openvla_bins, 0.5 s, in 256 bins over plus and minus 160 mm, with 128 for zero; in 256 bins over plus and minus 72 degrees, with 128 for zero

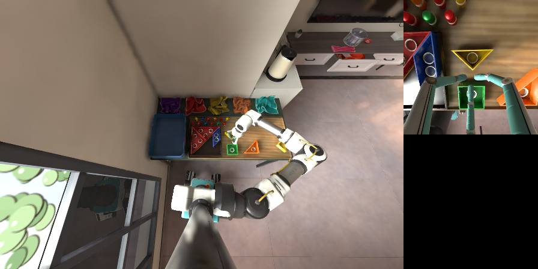R 248 35 1089, -1 35 94, 85 49 -17, 22, tips 0 -17 199, 15 8 200, -15 9 200. Base. Camera 1830, 0 -36 -93

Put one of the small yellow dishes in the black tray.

231 137 124 127 134 143 13 128 130 128 127 128 128 129 128 128 128 128 128
